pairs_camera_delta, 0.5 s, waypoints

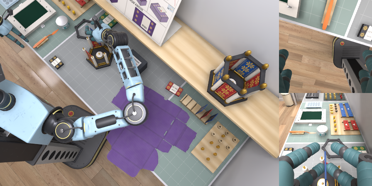R -223 -305 996, -61 -42 67, 70 -69 20, 16, tips 19 -16 131, 19 16 131, -19 7 129, -19 -8 128. L -651 -287 1086, 0 28 96, 88 45 -13, 112, tips 19 66 131, 19 -66 131, -19 -66 131, -19 66 131. Base. Camera 1154, 0 -28 -96

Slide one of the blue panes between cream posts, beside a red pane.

R: position x=-2 y=+10 z=+47 rotation rx=-0.1 ry=+0.3 rz=+1.0 grip=+1 thumb thumb_x=+0 thumb_y=-1 thumb_z=+0 index index_x=+0 index_y=+1 index_z=+0 middle middle_x=+0 middle_y=-6 middle_z=-3 ring ring_x=+0 ring_y=+6 ring_z=-3 | L: position x=+0 y=+0 z=+0 | base forward=+0 left=+0 turn_left=+0.0
